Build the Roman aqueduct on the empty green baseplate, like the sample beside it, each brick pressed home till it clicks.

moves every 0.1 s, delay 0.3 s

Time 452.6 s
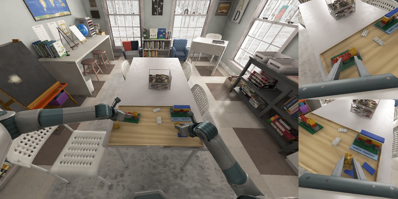C543 R546658355476577559592499539030e608650258 L460658374534577553584501445048e366582298

R439490519500478500500 L478507483500523499500
R444491517500480500500 L480506484500521499500
R448492516500481501500 L480506486500519500500
R451493515500482501500 L481507488501517500500
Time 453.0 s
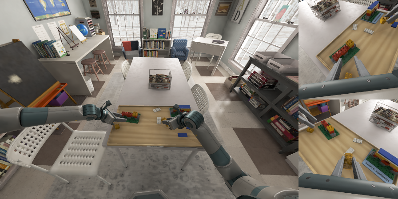C543 R525655362462577550579500561030e600649275 L453660368548577542565500424048e360571294

R451494515500482501500 L483507487501515500500
R447494517501481500500e468487540 L485509487501511500500
R440494519501479500500e462485543 L488509489500507500500
R436494520501477500500e457481546 L493508492
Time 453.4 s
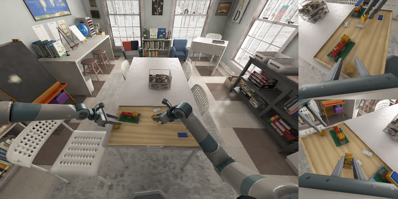C543 R508652367452577541565500576030e592645288 L446662364556577532549500413048e358564293

R434495521500477501500
R433498521500476501500
R434500521500477501500
R437504521501479500500 L501500499
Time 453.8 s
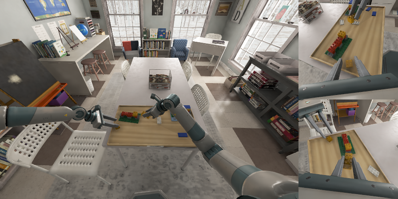C543 R489650373444578529545500589030e580640302 L443664361558577528544500410048e356567290

R442508519501482500500e451473531
R453514516501487500500e457480521
R465519513501492501500e465487512
R480522508e478495504
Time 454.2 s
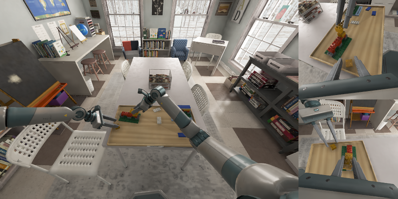C543 R470651379439577515525500597030e569633312 L443665361558577528544500410048e356567289

R491520504
R499514501500500500500
hold
hold
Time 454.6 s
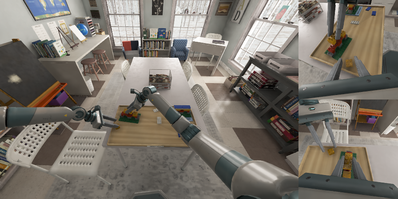C543 R459657383437577510515500599030e557629316 L443665361558577528544500410048e356567289

hold
hold
hold
hold
L502500499
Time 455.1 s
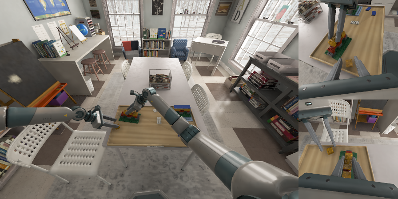C543 R459659384437577510515500599030e557629316 L443665361558577528544500410048e356567289

R502500499 L503500499
hold
hold
hold
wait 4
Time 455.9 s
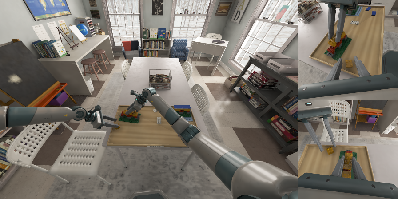C543 R459659384437577510515500599030e557629316 L444665361558577528544500410048e357567290

R504502500 L501504499
R507504500 L501507500
R507505500 L502510500
L502511500
R503502499 L502511499
R502502499 L501511499
R501504499 L501510499
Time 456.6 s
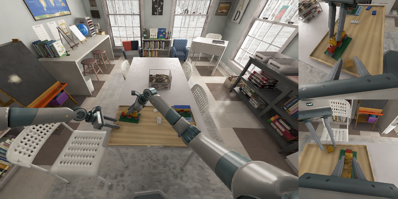C543 R460660384437577509515500599030e558630315 L444667361558577528544500410048e357569290

R501508499 L501509499
R501512500 L501508499
R501517499500501500500 L501507500
R501523500 L501505500
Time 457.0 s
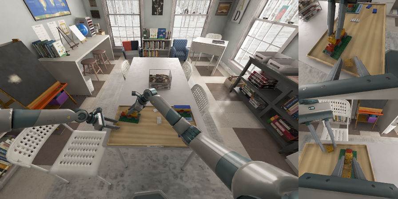C543 R461661384437577510515500599030e558630315 L444670361558577528544500410048e358570290

R501526500 L501505500
R502523499
R502519499
R502511499 L500503502
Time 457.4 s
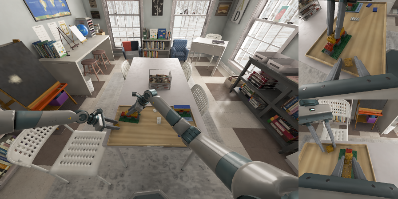C543 R460662385436576510515500599031e558631316 L444672362558577528544500410048e358573292

R502505499
R502503499
L501500500500500500460
R501503499 L501499499500500500460
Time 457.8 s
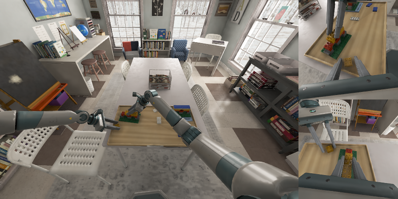C543 R460662385435576510515500599030e559631315 L444673362558577528544500410048e358573292

L501499498500500500469
hold
L501500499
hold
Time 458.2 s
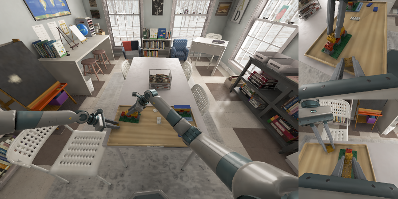C543 R461662384436576510515500599030e559631315 L444672361558577528544500410030e358573291

hold
R501503499500500498513
hold
L501501499
hold
R502496499 L501497500
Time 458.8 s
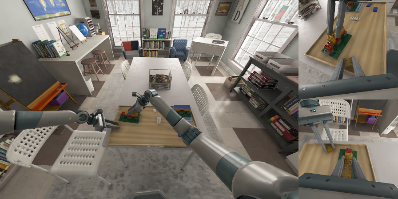C543 R461662384436577510515500599044e559631315 L444672361558577528544500410030e358573291

R504488499e499497503 L502490503
R510481498500503500500 L502483509500503500500
R519477498500509500500 L503478516500509500500
R527479497500515501500 L504477522500515500500
